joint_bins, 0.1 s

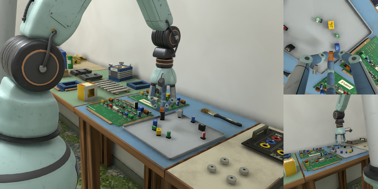R joints -10 19 118 -5 34 -96, 393 70 79, 0 -2 -100, -35 94 -2, 12, tips 0 -13 146, 13 8 146, -13 8 145. Torso joints 222. Base. Camera -108 -641 411, 48 82 -31, 87 -49 3

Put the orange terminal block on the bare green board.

118 128 128 125 128 116 0 128 128 128 128 128 128 128 128 128 128 128 128 128
